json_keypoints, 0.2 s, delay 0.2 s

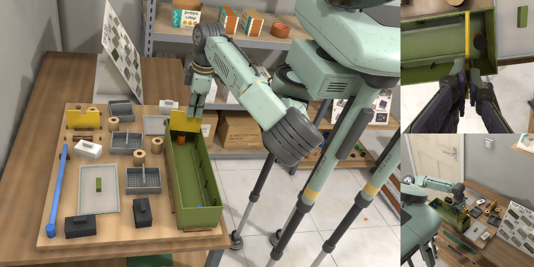R 498 -44 181, 0 0 -100, -15 -99 0, 3. Base. Camera 730 754 779, -24 -74 -63, -97 18 16
{"arm": {"points": [497.4, -43.6, 301.2, 499.6, -32.1, 181.2, 496.2, -55.0, 181.2]}, "base": [0.0, 0.0, 0.000]}

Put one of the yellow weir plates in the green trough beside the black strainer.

{"arm": {"points": [497.3, -46.7, 290.3, 497.6, -36.5, 170.3, 497.4, -56.5, 170.3]}, "base": [-0.2, 0.2, 0.000]}
